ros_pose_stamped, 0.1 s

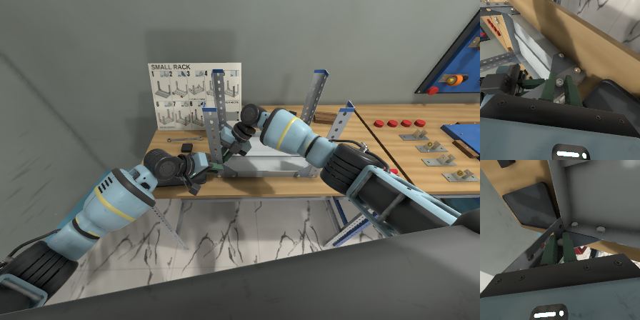R 578 -12 81, -13 62 -77, -14 -78 -61, 12. L 544 1 76, 33 -68 -66, 13 72 -68, 18. Base. Head -10 49. Camera 140 -14 577, 65 -11 -75, -17 -99 0
right_pose: {position: {x: 0.5775, y: -0.0119, z: 0.0807}, orientation: {x: -0.940, y: 0.043, z: 0.084, w: 0.326}}
right_gripper: {position: 0.0118}
left_pose: {position: {x: 0.5444, y: 0.0008, z: 0.0758}, orientation: {x: -0.002, y: 0.910, z: -0.373, w: 0.180}}
left_gripper: {position: 0.0181}
base: {forward: 0.0000, left: 0.0000, turn_left: 0.000}
head: {pan: -0.172, tilt: 0.850}

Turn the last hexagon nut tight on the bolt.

right_pose: {position: {x: 0.5772, y: -0.0113, z: 0.0805}, orientation: {x: -0.940, y: 0.043, z: 0.084, w: 0.327}}
right_gripper: {position: 0.0000}
left_pose: {position: {x: 0.5436, y: 0.0001, z: 0.0747}, orientation: {x: 0.007, y: 0.922, z: -0.339, w: 0.185}}
base: {forward: 0.0002, left: 0.0001, turn_left: 0.000}
head: {pan: -0.175, tilt: 0.850}
